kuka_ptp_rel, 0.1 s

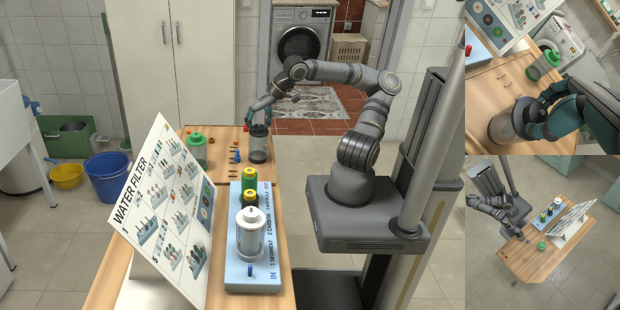R joints -54 -68 -54 130 -55 64 9, 344 -129 136, -1 0 -100, 99 10 -1, 32, tips 13 18 104, 20 62 105, 5 62 105. Torso joints 458. Base. Camera 408 883 684, 2 -84 -55, -100 -2 0

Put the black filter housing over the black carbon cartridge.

PTP_REL {A1 -1.88, A2 0.75, A3 0.76, A4 -2.77, A5 1.55, A6 1.62, A7 -1.65}
GRIP(16.1)
SET_index({index_x -0.1, index_y -2.0, index_z -0.2})
SET_middle({middle_x -0.1, middle_y -1.1, middle_z 0.0})
